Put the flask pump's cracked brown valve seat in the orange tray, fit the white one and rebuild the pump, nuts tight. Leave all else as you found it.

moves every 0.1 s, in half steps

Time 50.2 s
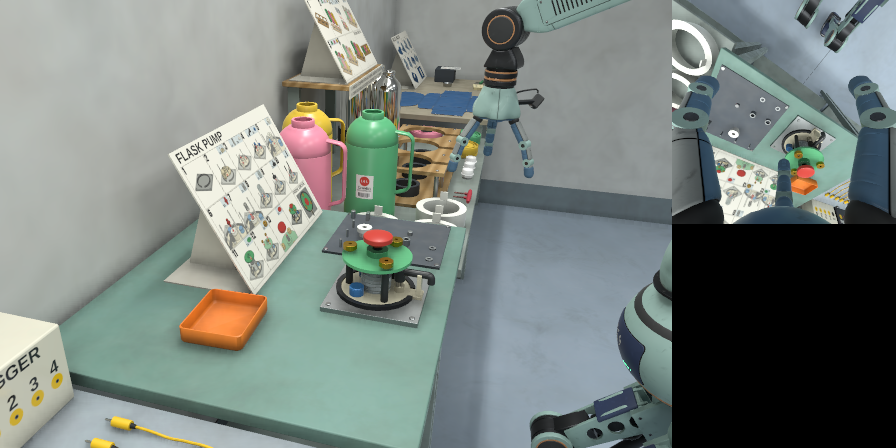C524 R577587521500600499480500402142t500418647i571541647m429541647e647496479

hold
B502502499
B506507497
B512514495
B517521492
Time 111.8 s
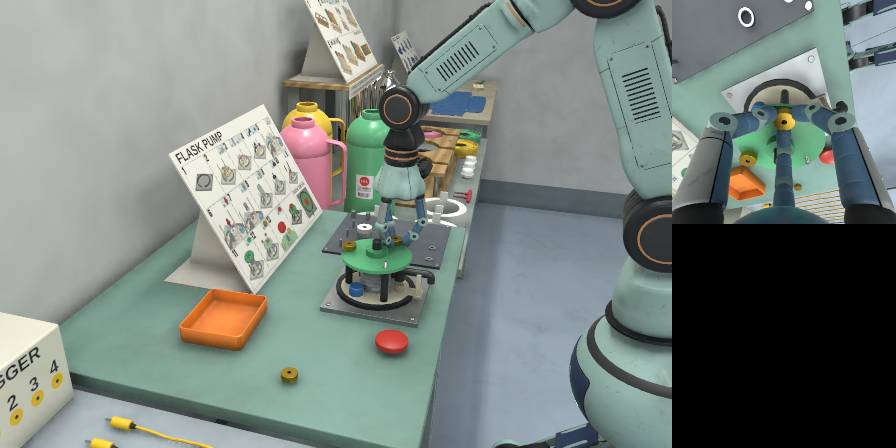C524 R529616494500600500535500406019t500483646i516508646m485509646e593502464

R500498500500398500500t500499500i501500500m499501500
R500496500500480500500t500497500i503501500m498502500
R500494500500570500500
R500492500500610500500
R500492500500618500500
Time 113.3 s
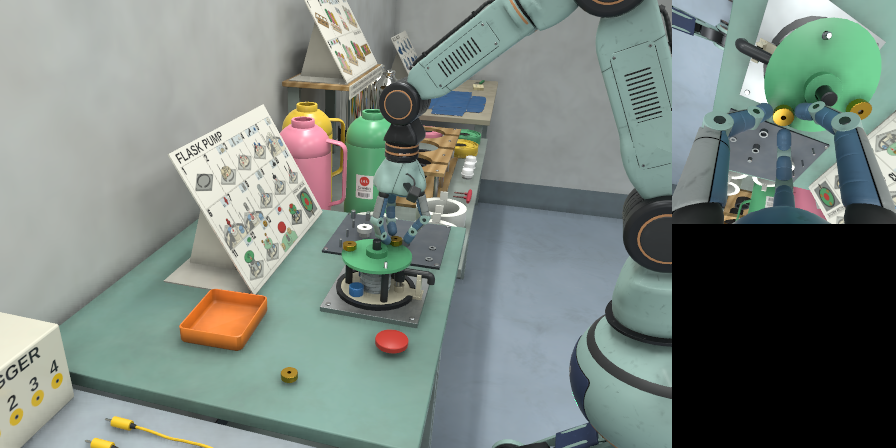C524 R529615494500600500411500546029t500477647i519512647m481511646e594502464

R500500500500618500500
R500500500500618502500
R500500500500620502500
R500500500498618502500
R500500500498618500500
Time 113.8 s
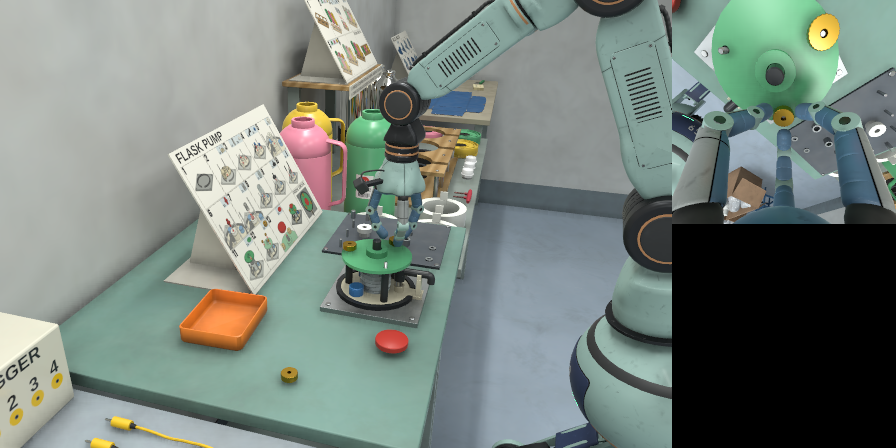C524 R529615494500600500502500600029t500477647i519512647m481511646e594502464

R500500500500618500500
R500502500500616500500
R500504500500618502500
R500504500500618502500
R500504500500618500500t500505500i495497500m504498500
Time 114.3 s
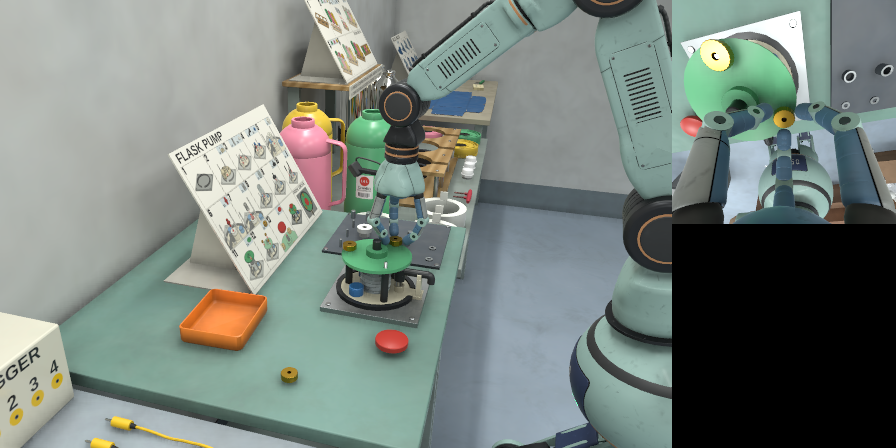C524 R529615494500600500590500543029t500477647i519512647m481511646e593502464

R500506500500618500500
R500506500500600502500t500505500i495497500m504498500
R500504500500518502500t500501500i498499499m501499500
R500502500500432500500t500507496i489494494m509494495
R500500498500390498500t500514493i481489489m518489490
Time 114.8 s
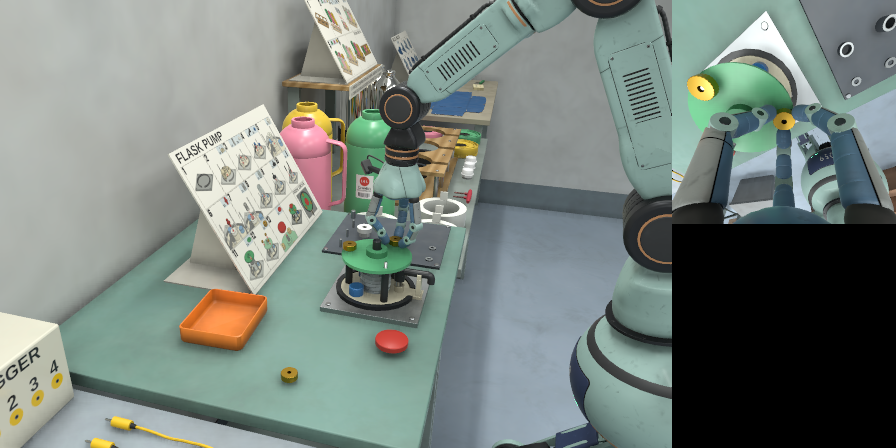C524 R529616494500600500596500527021t500482646i516510647m483509646e593502464

R500500498500382498500t500518490i476486484m524487485
R500500500500382500500t500517491i477487485m523488486
R500500500500382500500i478487486
R500498500502382500500m524490486
R500498500502382500500i480485486
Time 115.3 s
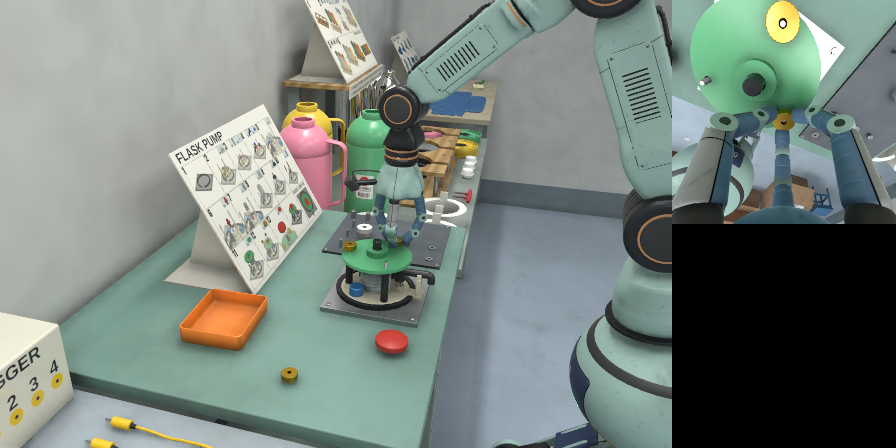C524 R529616494500600500529500596019t500483646i513510646m482508646e593502464

R500498500500382500500
R500498500500382498500
R500498502502382498500m525491486
R500498502500384500500
R500498502500382500500i481485487m525492486
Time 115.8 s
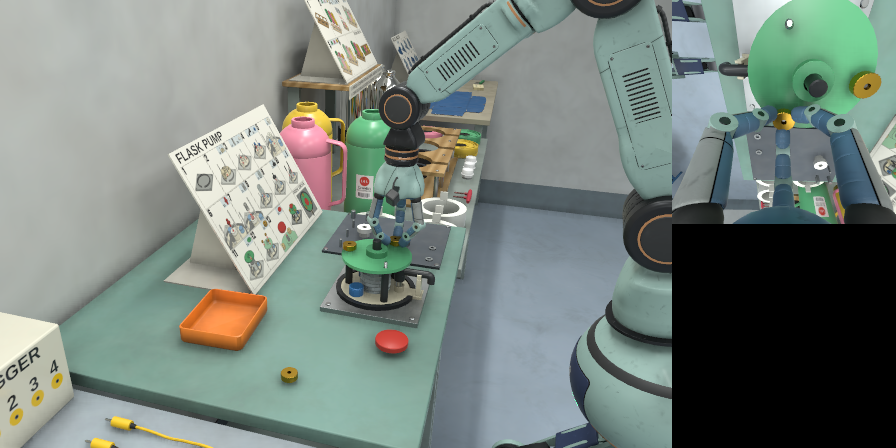C524 R529616494500600500420500560019t500483646i514510646m483508646e593502464

R500498502500380500500
R500498500502382500500
R498500500502382500500
R498500500500384498500
R498498502500384498500
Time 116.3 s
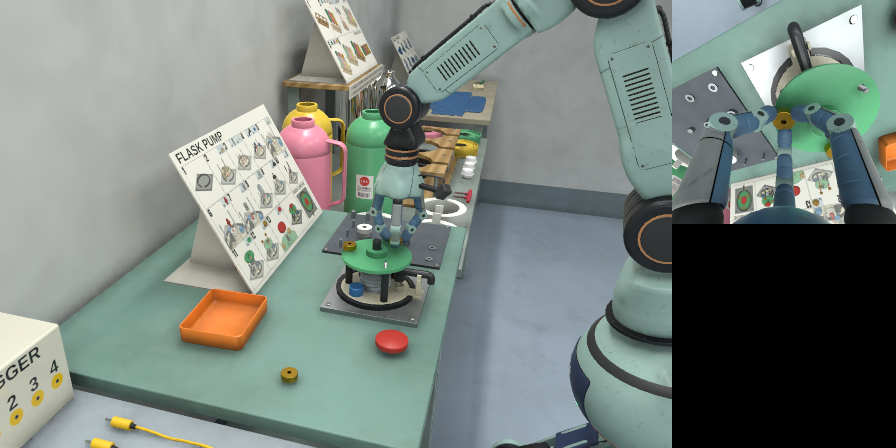C524 R530616494500600500411500455019t500482646i515509646m485510646e593502464

R498500500502382500500i479486486m522489486
R498500500502380500500
R500498500500382500500m521489487
R498498500500384500500
R498500500502382500500
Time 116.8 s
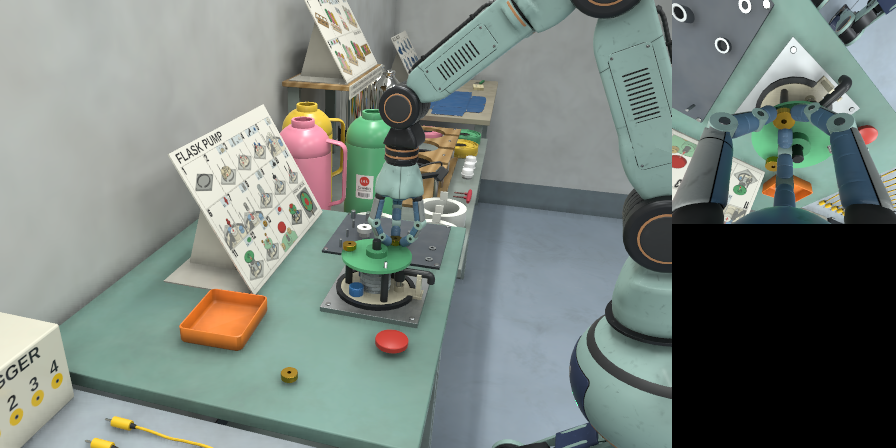C524 R529616494500600500502500400019t500482646i516508646m486510645e593502464

R500500500502382500500t500513494i483490490m516491491
R500500500502382500500t500505498i494496497m506497497
R498498500500390498500t500499500i501500500m499501500
R498498500500430498500t500497500i503501500m498502500
R500500500500474500500t500497500
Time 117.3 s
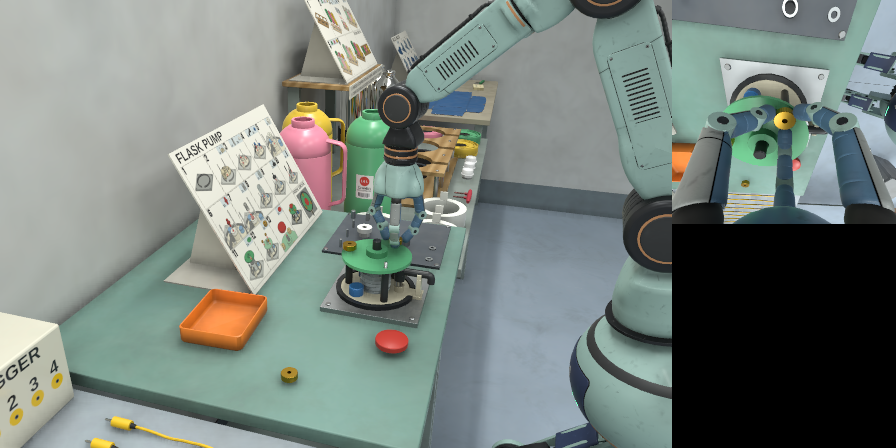C524 R529616494500600500577500436025t500480646i518510647m483511646e593502464

Rm499501500
Rt500499500
Ri501501500m499500500
Rt500499500m498500500
R500502500i501501500
Rm498500501
hold
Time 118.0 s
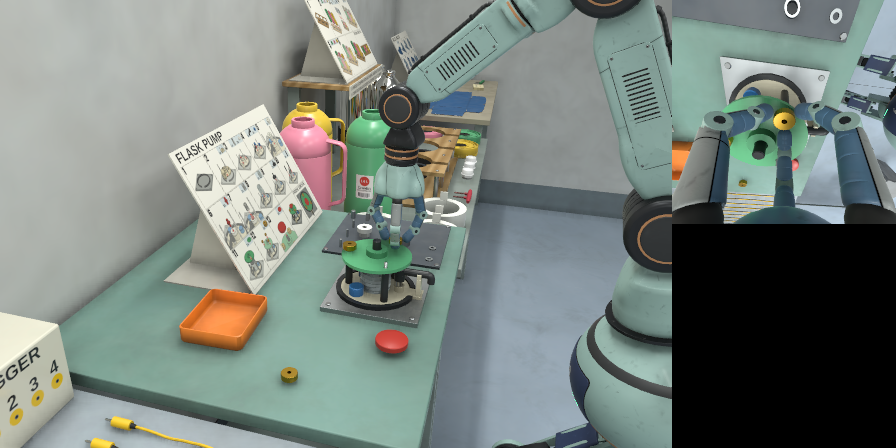C524 R529616494500600500578500437028t500478646i519511647m481512646e593502464

hold
R500498500500550500500t500499500
R500494500500600502500
R500494500500616502500
R500494500498616500500
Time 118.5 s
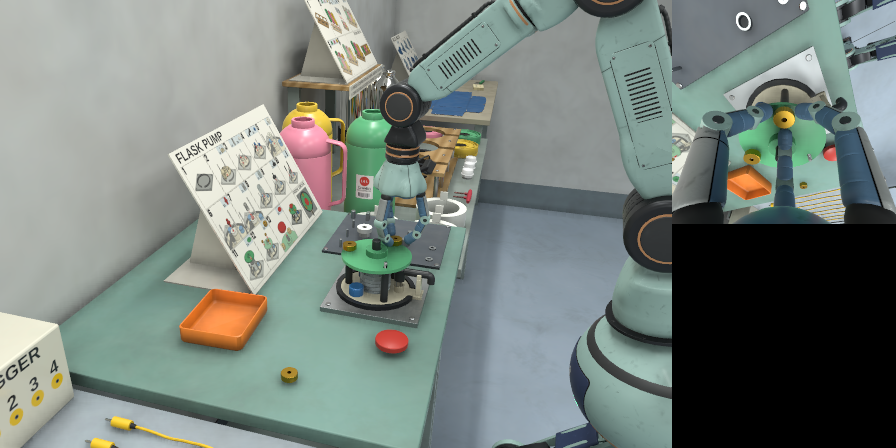C524 R530615494500600500519500402029t500477646i520511647m482512646e594502464

R498496500498618500500
R500498500500618500500
R500498500500616500500
R500498500498618500500
R500500500498620500500
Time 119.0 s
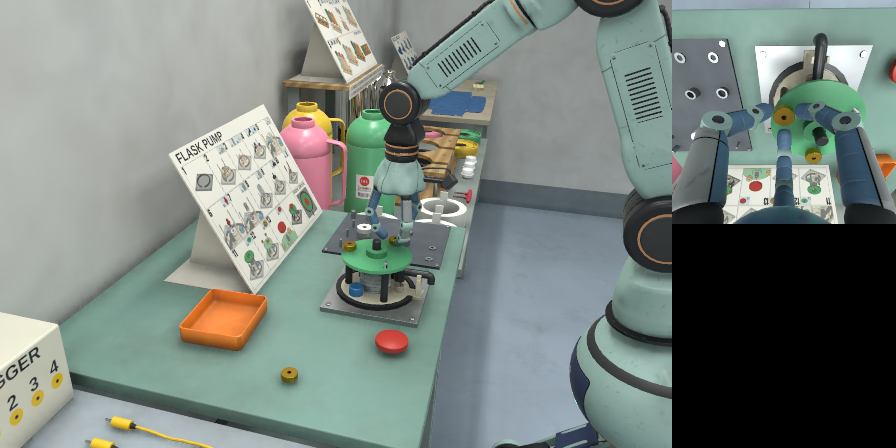C524 R529614494500600500427500432030t500477646i520511647m480512647e594502464

R500500500500618500500
R500500500500618502500
R500500500500618502500
R500500500498618500500
R500500500498618500500
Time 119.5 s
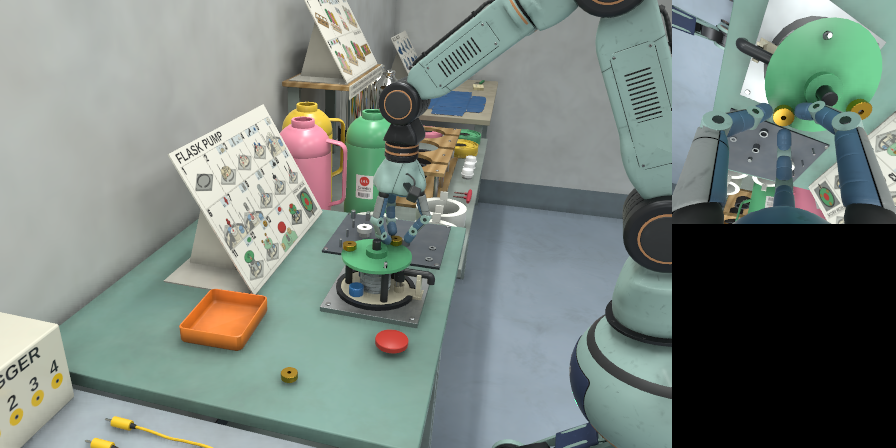C524 R529615494500600500411500545030t500477646i520511647m480512647e594502464

R500500500500618502500
R500500500500618502500
R500500500500618500500
R500500500498618500500
R500500500498618502500
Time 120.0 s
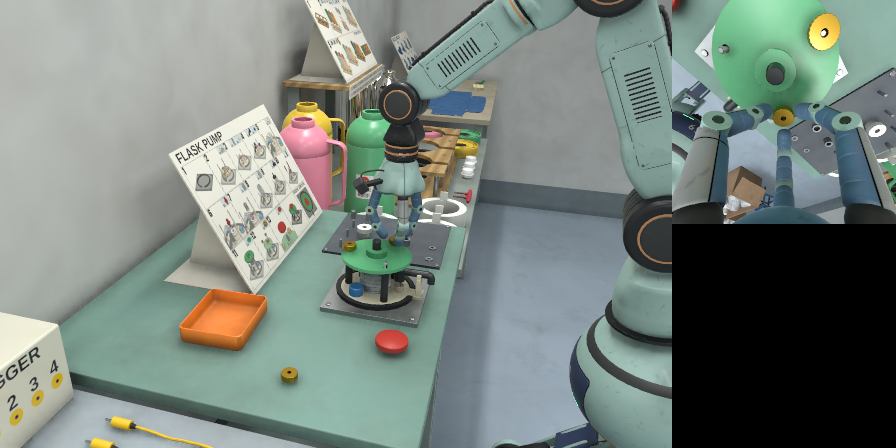C524 R529615494500600500502500600030t500477646i520511647m480512647e594502464

R500500500500618502500
R500502500500616500500
R500504500500618500500
R500506500500620500500
R500506500500620502500t500505500i496498500m504497500
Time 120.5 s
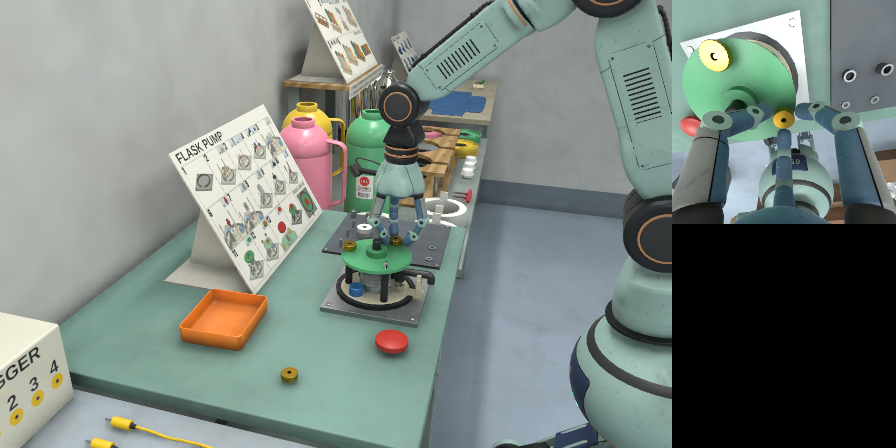C524 R529615494500600500585500552030t500477646i520511647m480512647e593502464

R500506500500618502500t500509500
R500504500500602500500t500504500i496498500m505497500
R500504500500520500500t500499500i495497500m500500499
R500502500500430500500t500503498i495497497m506496497
R500500500500390500500t500508497i490494495m511494495
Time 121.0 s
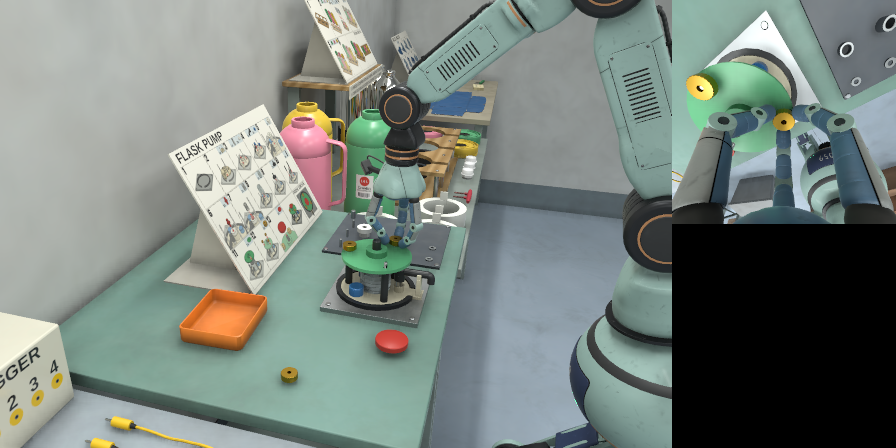C524 R529616494500600500596500527022t500481646i516510647m483509647e593502464

R500500500500382498500t500512495i487492492m516492492
R500500500500380498500i488492493m515493493
R500500500500382500500
R500500500500382500500i488492493
R500498500502382500500
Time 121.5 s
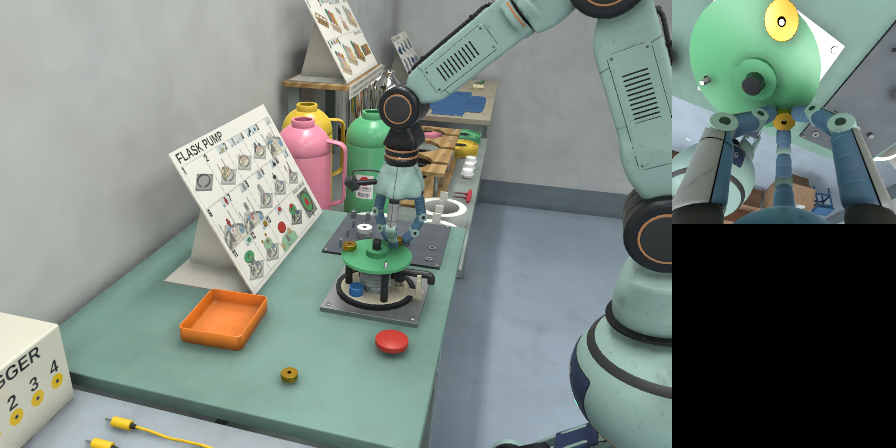C524 R529616494500600500518500598020t500482646i515509646m484509646e593502464

R500500500502380500500
R500500500500384500500
R500500500500384498500
R500500500500382498500
R500498500500380500500
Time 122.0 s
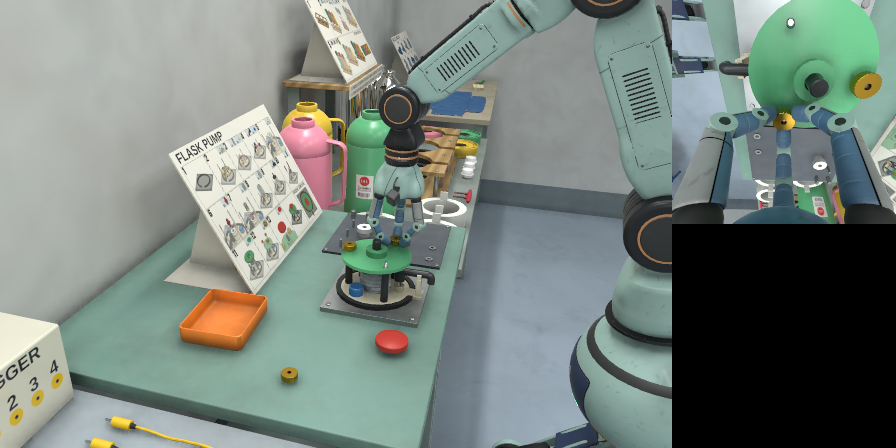C524 R530616494500600500420500560020t500482646i515509646m484509646e593502464

R500500500500382500500
R500500500502382500500
R500498500502382498500
R500500500502382498500
R498500500500380500500i488491493
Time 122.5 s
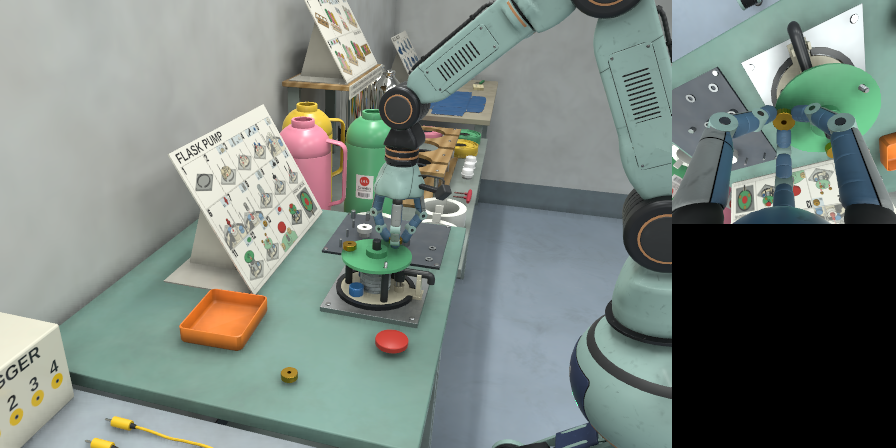C524 R530616494500600500406500465020t500482646i516509646m484509646e593502464

R498498500500382500500
R500500500500382498500
R500500500502380498500
R500500500502382500500
R500498500500382500500
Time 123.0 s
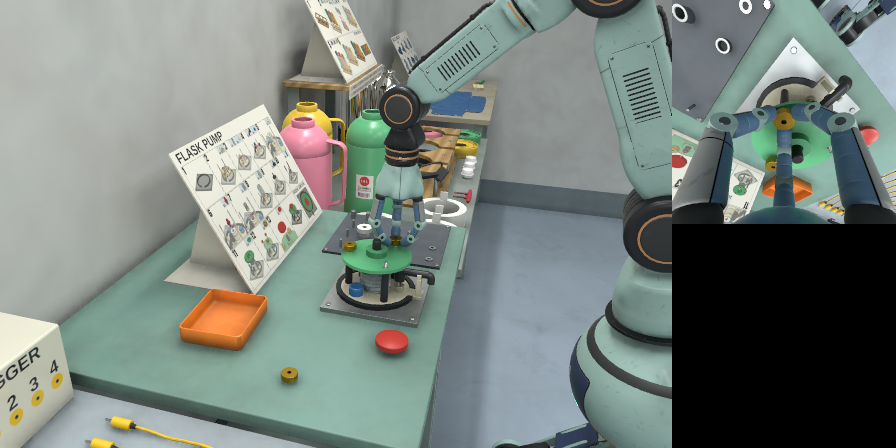C524 R530616494500600500491500400020t500482646i516508646m485509646e593502464

R500500500500382500500t500508496i490494495m509494495
R500500500500382500500t500503499i497498499m503498499
R500498500502398500500t500499500i501500500m499501500
R500498500500480500500t500497500i503501500m498502500
R500496500500570500500t500497500i503501500m498502500
